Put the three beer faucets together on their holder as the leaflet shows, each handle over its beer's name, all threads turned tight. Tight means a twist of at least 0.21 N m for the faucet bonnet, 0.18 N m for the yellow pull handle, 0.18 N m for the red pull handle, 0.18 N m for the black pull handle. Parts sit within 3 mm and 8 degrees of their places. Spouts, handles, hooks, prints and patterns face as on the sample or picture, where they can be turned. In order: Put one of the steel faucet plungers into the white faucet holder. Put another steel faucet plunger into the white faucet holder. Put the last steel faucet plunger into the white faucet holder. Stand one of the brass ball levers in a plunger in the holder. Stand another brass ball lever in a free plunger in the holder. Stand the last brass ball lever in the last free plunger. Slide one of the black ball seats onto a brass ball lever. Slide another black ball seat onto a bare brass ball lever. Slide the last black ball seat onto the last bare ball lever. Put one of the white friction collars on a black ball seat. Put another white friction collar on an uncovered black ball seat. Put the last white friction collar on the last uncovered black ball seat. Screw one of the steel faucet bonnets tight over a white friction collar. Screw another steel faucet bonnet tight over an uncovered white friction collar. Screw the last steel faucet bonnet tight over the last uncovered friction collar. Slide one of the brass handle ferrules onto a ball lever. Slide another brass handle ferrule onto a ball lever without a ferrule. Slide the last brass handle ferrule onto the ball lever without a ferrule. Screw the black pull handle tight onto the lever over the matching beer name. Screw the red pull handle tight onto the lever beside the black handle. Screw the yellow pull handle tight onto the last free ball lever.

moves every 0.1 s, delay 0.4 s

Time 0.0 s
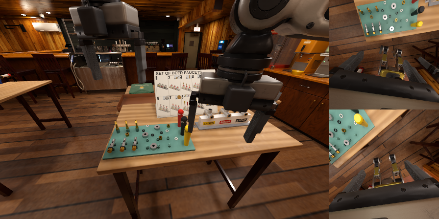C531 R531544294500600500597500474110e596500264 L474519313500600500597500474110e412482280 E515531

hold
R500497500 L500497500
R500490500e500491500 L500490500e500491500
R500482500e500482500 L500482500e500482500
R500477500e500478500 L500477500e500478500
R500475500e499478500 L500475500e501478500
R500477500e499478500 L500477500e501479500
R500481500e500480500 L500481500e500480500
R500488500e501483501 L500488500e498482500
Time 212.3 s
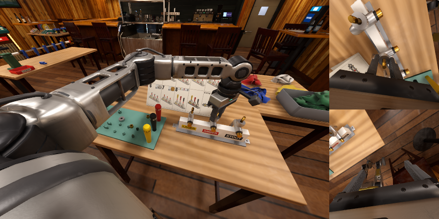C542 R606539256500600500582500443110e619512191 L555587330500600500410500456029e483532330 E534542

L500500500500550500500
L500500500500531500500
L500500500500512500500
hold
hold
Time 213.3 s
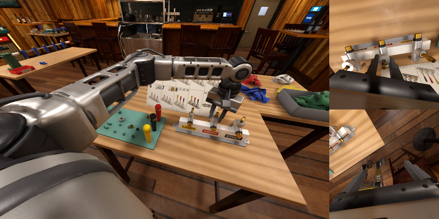C542 R606539256500600500582500443110e619511191 L555587330500600500424500565029e483532330 E534542

L500500500500502500512
hold
hold
hold
L500499500
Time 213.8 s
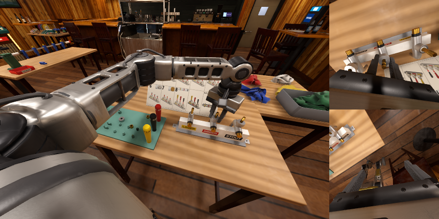C542 R606539256500600500582500443110e619511191 L555587330500600500431500573029e484533330 E534542

L500491500
L499481500
L495470501500498500500e496482501
L489463502500495500500
L474470504500490500500
L461484506500485500500
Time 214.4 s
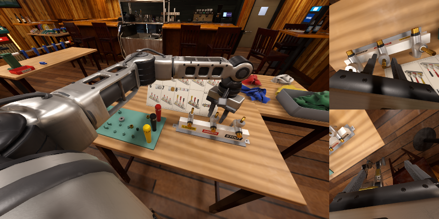C542 R606539256500600500582500443110e619511191 L556586330500600500433500574041e484532330 E534542

L455496509500482500500
L454502509500481500500
L453505508499482500500e453501504
L453505508499482500500
L454505508500482501500
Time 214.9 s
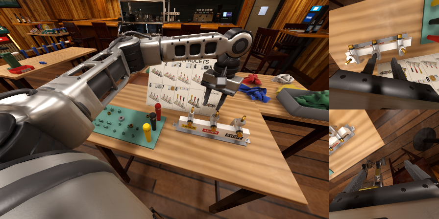C542 R606537256500600500582500443110e619511191 L545570331500600500423500563041e473523333 E534542

L454505507500482501500
L454504508500482500500
L454505508500482500500
L454507508499481501500
L455508508499482501500
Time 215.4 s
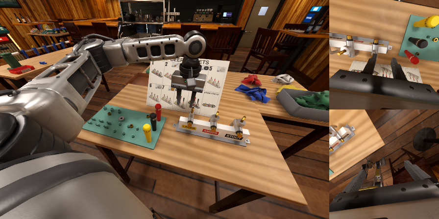C542 R606538256500600500582500443110e619511191 L519572336500600500405500533041e447525334 E534542

L455509508500482500500e462500480
L455509508500482500500e463501478
L456511508500482500500e466503476
L456514508500482501500
L457515508500482501500
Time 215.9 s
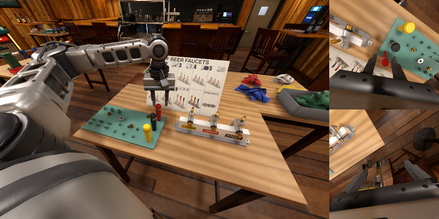C542 R606538256500600500582500443110e619511191 L494576340500600500400500498041e423529327 E534542

L457517507500482500500
L458519507500481500500
L458520507500482500500
L459524507500483501500
L462529507500484501500
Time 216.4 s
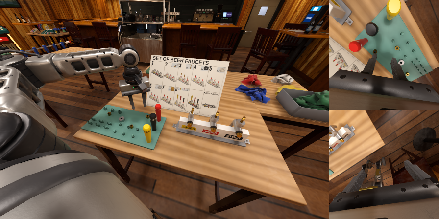C542 R606539256500600500582500443110e619511191 L469583345500600500407500464041e404531314 E534542

L475535505500489500500
L487538502500494500500
L496530500
L499518500
L500509500501500500500
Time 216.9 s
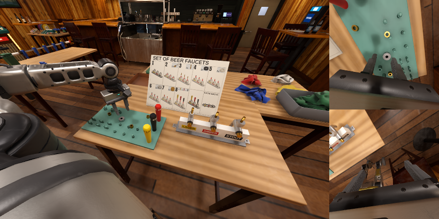C542 R606538256500600500582500443110e619511191 L447596349500600500424500435041e394531301 E534542

L500505500
hold
hold
hold
L499500501
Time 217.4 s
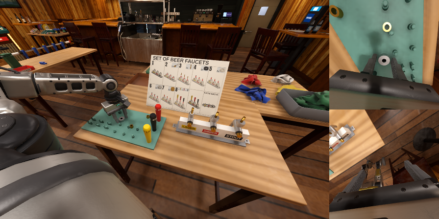C542 R606538256500600500582500443110e619511191 L443610349500600500428500431041e394531302 E534542

L499500501500500500460
hold
hold
hold
L500499500
L499492500
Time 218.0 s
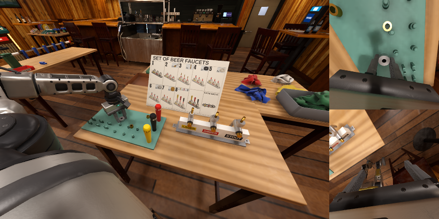C542 R606538256500600500582500443110e619511191 L443610349500600500428500431029e394531302 E534542

L501483500500499500500
L511475498500495500500
L523470497500490500500
L531470496500486500500
L536473495499483500500
L538475494499482500500
L538477494500482500500
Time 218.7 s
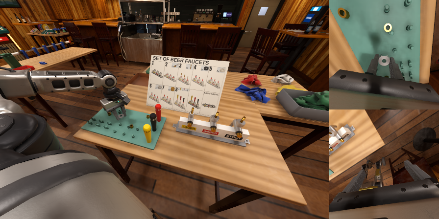C542 R606538256500600500582500443110e619511191 L445603349500600500430500428029e394531301 E534542

L539479494500482500500
Re500500501 L540481494500482500500e525495524
L541484495500482500500
L542485495500482499500
L542487494500482499500
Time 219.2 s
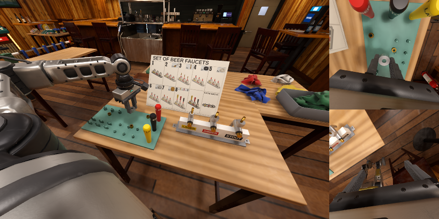C542 R606538256500600500582500443110e619511191 L464589346500600500456500410029e401532311 E534542

L542488494500482500500
L543490494500483500500
L544491494500483500500
L544491493500482499500
L544491493500482499500e542493512
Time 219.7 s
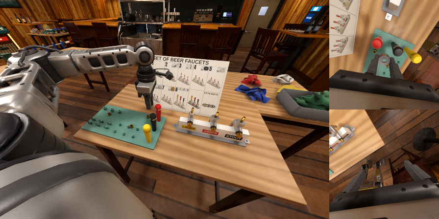C542 R606539256500600500582500443110e619511191 L487580343500600500488500401029e417529324 E534542

L544492494500482500500e541491509
L544493494500482500500e541491506
L540493494500484499500
L534495495500486499500
L523499497500491500500
